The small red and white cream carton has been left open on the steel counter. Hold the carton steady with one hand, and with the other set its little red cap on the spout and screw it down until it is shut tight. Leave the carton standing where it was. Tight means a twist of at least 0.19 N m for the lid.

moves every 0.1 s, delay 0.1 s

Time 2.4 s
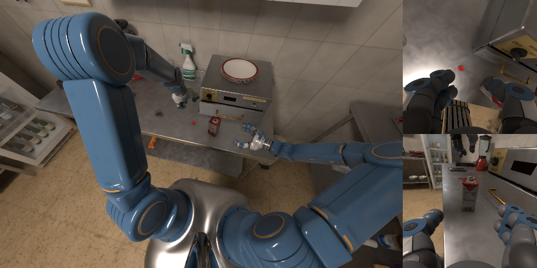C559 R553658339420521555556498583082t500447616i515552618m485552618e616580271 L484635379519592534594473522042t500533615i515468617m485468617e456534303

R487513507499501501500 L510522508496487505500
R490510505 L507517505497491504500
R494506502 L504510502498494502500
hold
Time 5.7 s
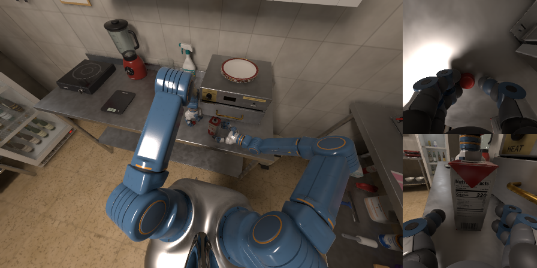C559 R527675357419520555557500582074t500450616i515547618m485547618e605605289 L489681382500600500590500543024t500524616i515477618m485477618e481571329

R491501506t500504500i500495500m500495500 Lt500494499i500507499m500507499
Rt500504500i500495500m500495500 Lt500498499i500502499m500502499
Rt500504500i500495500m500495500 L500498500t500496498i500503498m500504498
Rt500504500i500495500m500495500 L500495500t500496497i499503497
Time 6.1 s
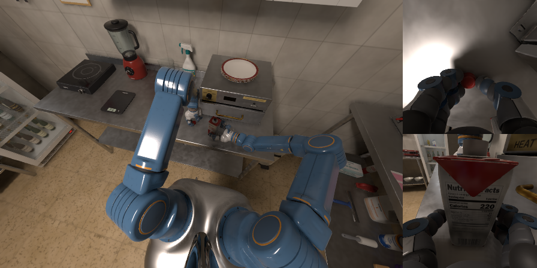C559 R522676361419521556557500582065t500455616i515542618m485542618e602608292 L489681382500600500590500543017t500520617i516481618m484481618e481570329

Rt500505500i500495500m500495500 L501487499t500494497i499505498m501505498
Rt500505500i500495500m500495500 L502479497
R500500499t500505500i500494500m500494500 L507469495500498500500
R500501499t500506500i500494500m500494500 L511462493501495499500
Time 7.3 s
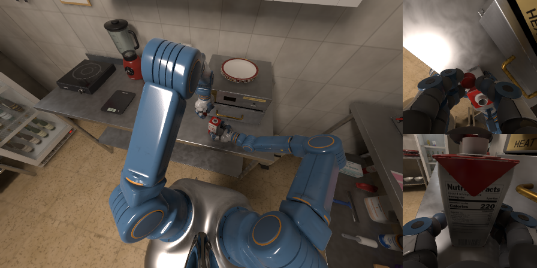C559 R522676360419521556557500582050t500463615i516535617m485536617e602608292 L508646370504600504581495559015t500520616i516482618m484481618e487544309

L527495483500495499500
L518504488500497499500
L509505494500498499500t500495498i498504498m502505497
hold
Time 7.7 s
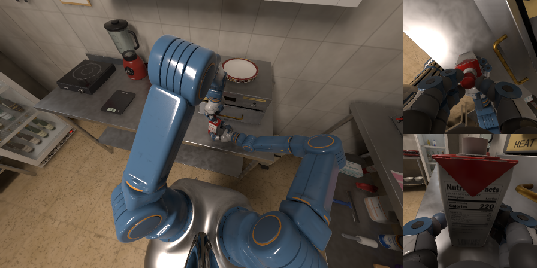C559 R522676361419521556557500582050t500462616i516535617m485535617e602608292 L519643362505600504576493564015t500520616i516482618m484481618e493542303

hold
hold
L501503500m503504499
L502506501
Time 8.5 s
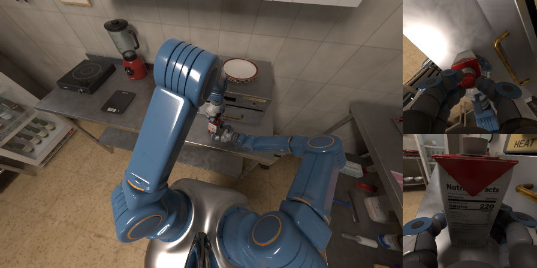C559 R522676361419521556557500582050t500462616i516535617m485535617e602608292 L520647362505600504576493565012t500518615i515484617m486484617e494544304

L500504500i501502499
L500504500t500501502i501500501m498501501
Lt500503502i501504504m499504504
L499504499
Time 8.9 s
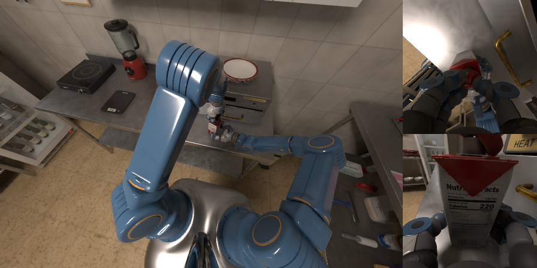C559 R522676361420521556557500582050t500462616i516535617m485535617e602608292 L520648362506600505576493565008t500516615i515486617m485486617e495545305

Li500507502m500507501
Lt500501500i500508498m500508498
Lt500498499i500504498m500503498
Lt500496498i500504497m500504497
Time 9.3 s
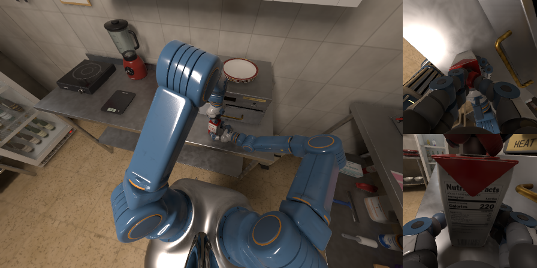C559 R522676361420521556557500582050t500462616i516535617m485535617e602608292 L520648362506600505576492565006t500518616i515489621m484489621e495545305

Lm501502498
L500500500500500500500m501500499
Li499502499
hold
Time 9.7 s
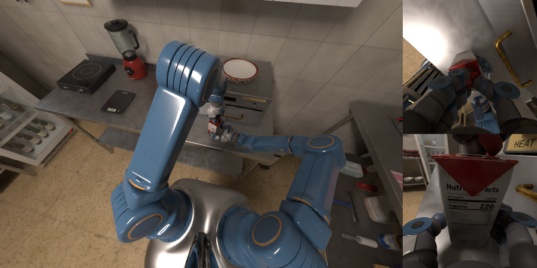C559 R522676361419521556557500582050t500462616i516535617m485535617e602608292 L521648362506600505576492565003t500517615i516491619m484491619e495545305

Lm501501500
hold
Li499501500m501501500
Lt500499500i500501500m500500499
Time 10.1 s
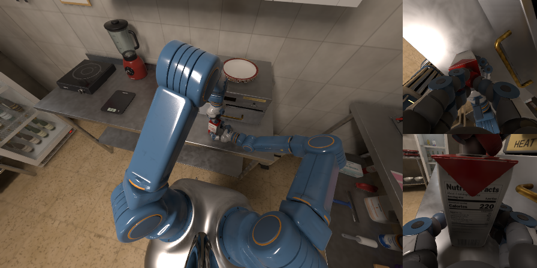C559 R522676361420521556557500582050t500462616i516535617m485535617e602608292 L521648362506600505576492565003t500516615i516491619m484491619e495545305

Lt500501500i500498497m500497498
Lt500502500i500495499m500495500
Lt500503500i500496498m500495499
Lt500504500i500495499m500496499
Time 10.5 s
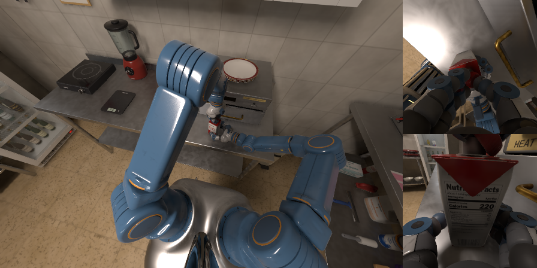C559 R522676361420521556557500582050t500462616i516535617m485535617e602608292 L521648362506600505576492565004t500517615i516491618m484490617e495545305

Lt500509501i500488501m500488501
Lt500513501i499486501m501486501
L500499500t500509500i499487500m501488500
Lt500504500
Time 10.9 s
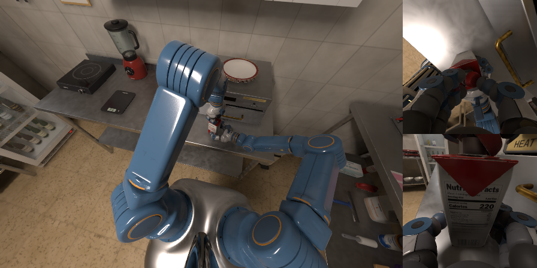C559 R522676361420521556557500582050t500462616i516535617m485535617e602608292 L520649362506600505576493565019t500524616i516482617m484482618e495545305

Li500495500
Lm500497500
hold
hold
hold
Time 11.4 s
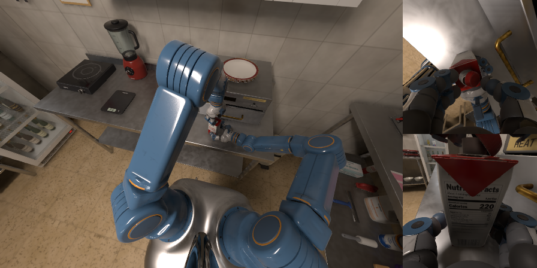C559 R522676361420521556557500582050t500462616i516535617m485535617e602608292 L520648362506600505576492565032t500528616i515474617m485473617e495545305

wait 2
L500501500499500501500
L500502500498500503500
R500500500 L501503501497500504500
L502503501496500505500
L501503501496500505500
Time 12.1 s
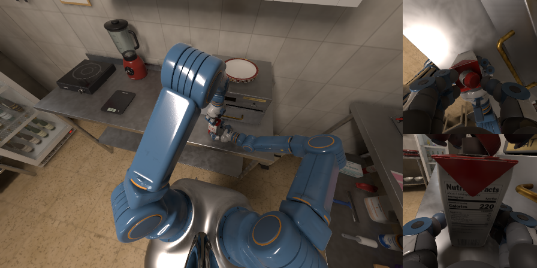C559 R522676361419521556557500582050t500462616i516535617m485535617e602608292 L521649363501600501576498565032t500528616i515474617m485473617e498548306

L502503501496500505500
L501503500497500504500
L500502500498500502500
L500500500
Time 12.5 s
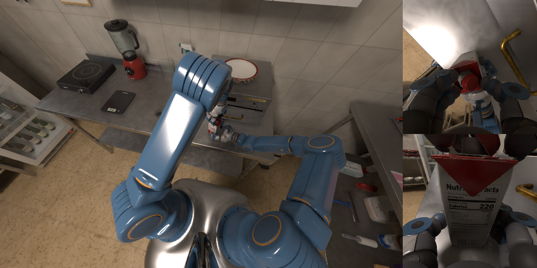C559 R522676361419521556557500582050t500462616i516535617m485535617e602608292 L521651363495600496576506565032t500528616i515474617m485473617e501551307

hold
hold
L499500500
L497500499
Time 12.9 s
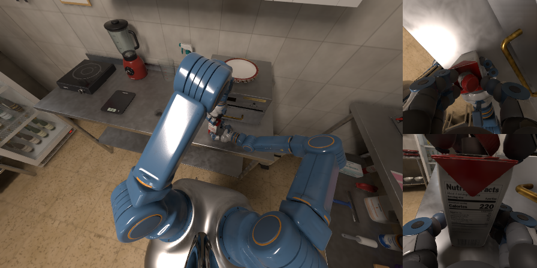C559 R522676361419521556557500582050t500462616i516535617m485535617e602608292 L521651363495600495576507565032t500528616i515474617m485473617e501551307

L496500498
L497499498
L498498498
L498498498
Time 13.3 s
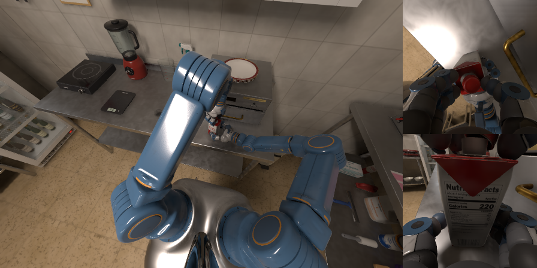C559 R522676361420521556557500582050t500462616i516535617m485535617e602608292 L520651363495600496576507565032t500528616i515474617m485473617e500551307

L498498498
L498497498
L499497498
L499498498
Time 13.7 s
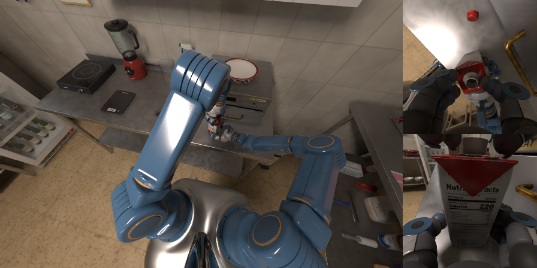C559 R522676361420521556557500582050t500462616i516535617m485535617e602608292 L519650362495600496576507565032t500528616i515474617m485473617e500550306

L499499498
L499499499
hold
hold
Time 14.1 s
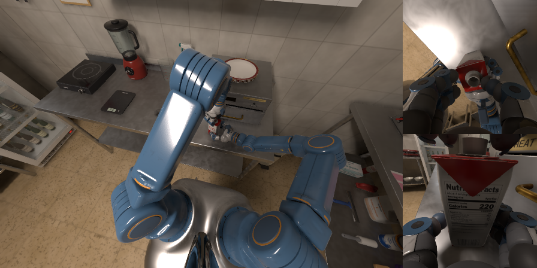C559 R522676361419521556557500582050t500462616i516535617m485535617e602608292 L519649361495600495576507565032t500528616i515474617m485473617e499549306

L496490500t500503500i500497500m500497500
L491479500t500505500i500494500m500495500
L478474502m500495500
L464475506501502500500
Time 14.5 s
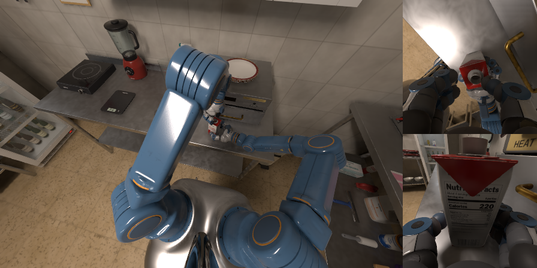C559 R522676361419521556557500582050t500462616i516535617m485535617e602608292 L517645361495600496576507565035t500530616i515472617m485472617e497546305

L456482511503506500500
L454490514505510500500
L454496518507512500500
L454501521507512500500
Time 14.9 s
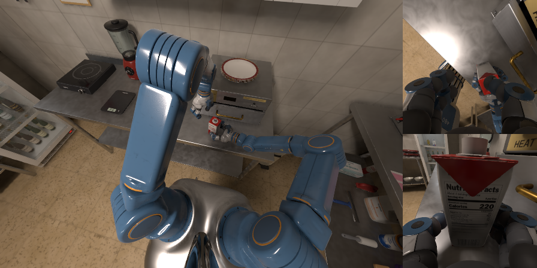C559 R522676361419521556557500582050t500462616i516535617m485535617e602608292 L500637366495600500581504559042t500533616i515468617m485468617e486539304

L456506524507512500500
L458509527507512500500
L461512529507512501500
L465515531507512501500
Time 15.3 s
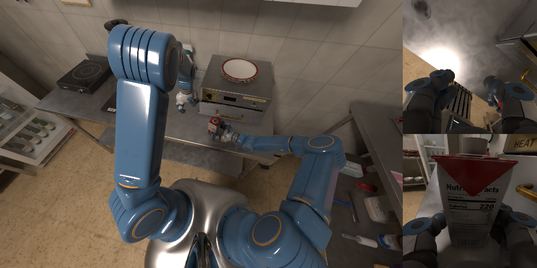C559 R522676361420521556557500582050t500462616i515535617m485535617e602608292 L478640378496599513591498541042t500533616i515468617m485468617e473541310

L468518533507512501500
L472521535508511502500
L477524537508511502500
Ri498492497m498492497 L483526538508512502500
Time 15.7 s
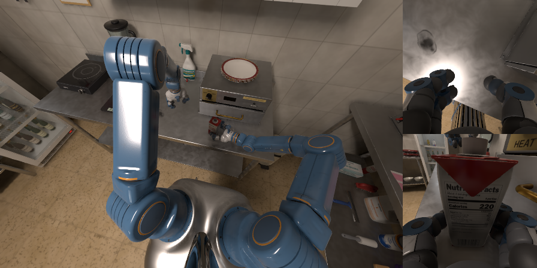C559 R522676361420521556557500582050t500462616i515535617m485535617e602608292 L466647391497597523597497526042t500533616i515468617m485468617e467547317

L491528539508512503500
L498529537507511503500
L505528532506509502500
L509524527505506501500
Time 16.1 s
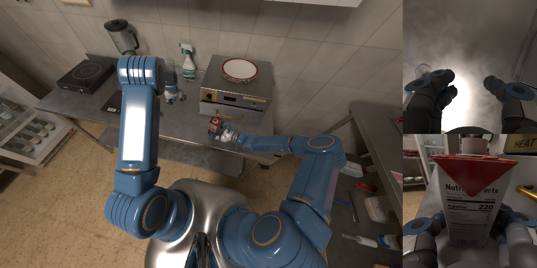C559 R522676361420521556557500582049t500462616i515534617m484534617e602608292 L461659408498594533600499508042t500533616i515468617m485468617e463562328

L510517519503503501500
L509511511
L505505504
hold
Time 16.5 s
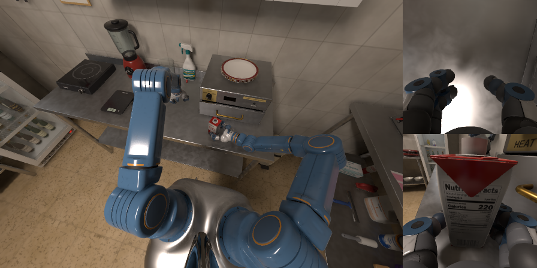C559 R522676361420521556557500582050t500462616i515534617m484534617e602608292 L465667417499593537600500502042t500533616i515468617m485468617e464573332

hold
hold
hold
hold
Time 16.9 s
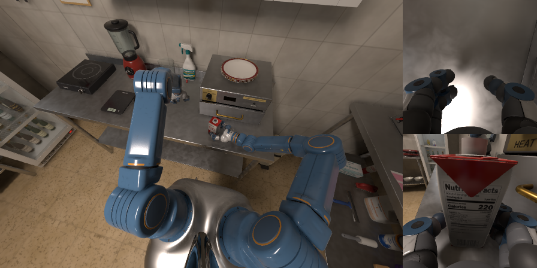C559 R522676361419521556557500582050t500462616i515534617m484534617e602608292 L465668417499593538600500502042t500533616i515468617m485468617e464574333

L500500500
hold
hold
hold
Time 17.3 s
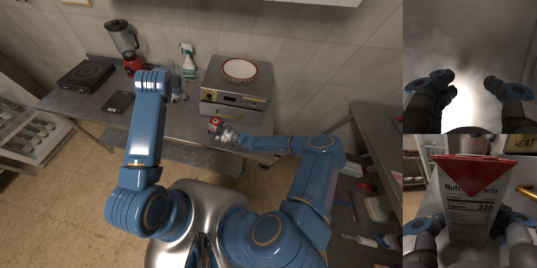C559 R522676361419521556557500582049t500462616i515534617m484534617e602608292 L465668417499593538600500502042t500533616i515468617m485468617e464574333

L499498506504500500500
L499497513508501500500
L498496520512501500500
L498495526516502499500
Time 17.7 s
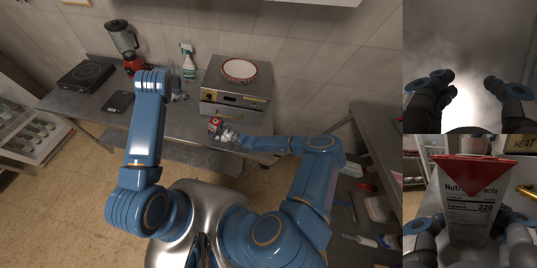C559 R522676361419521556557500582050t500462616i515534617m484534616e602608292 L465667420499590543600500502042t500533616i515468617m485468617e464574333

L497495528518502499500
L496496528518501500500
L498497528518501500500
L498498529518502500500
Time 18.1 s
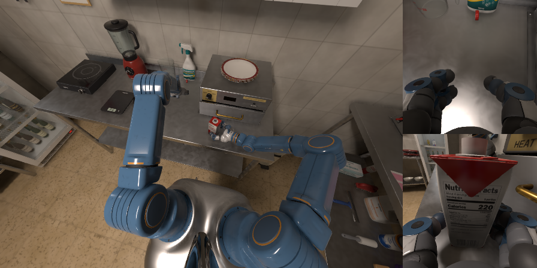C559 R522676361420521556557500582049t500462616i515534617m484534616e602608292 L464666432501577564600499499042t500533616i515468617m485468617e462578334

L497499528518502500500
L496499529518501500500
L497500529518501500500
Ri500493499m499493499 L498501528518501500500
